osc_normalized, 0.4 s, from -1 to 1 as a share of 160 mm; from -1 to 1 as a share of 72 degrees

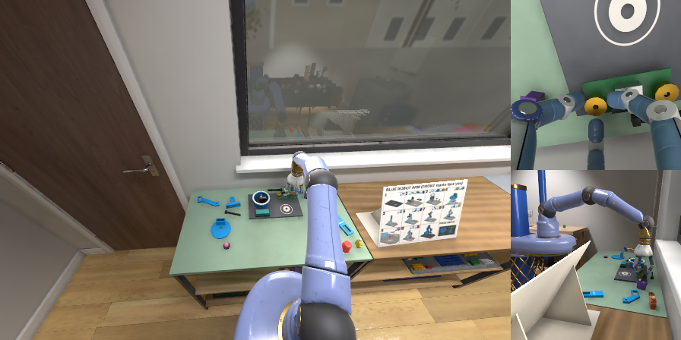R 673 -128 854, 0 0 -100, 66 75 0, 29, tips 0 -23 146, 20 11 146, -19 11 146. Base. Camera 24 144 1624, 74 -6 -66, -8 -100 0

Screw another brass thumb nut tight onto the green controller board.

[-0.002, -0.001, 0.003, 0.000, 0.001, 0.654, 0.58, 0.000, -0.006, 0.000, 0.000, 0.000, 0.000, 0.000, 0.000, 0.000, 0.000, 0.000, 0.000]
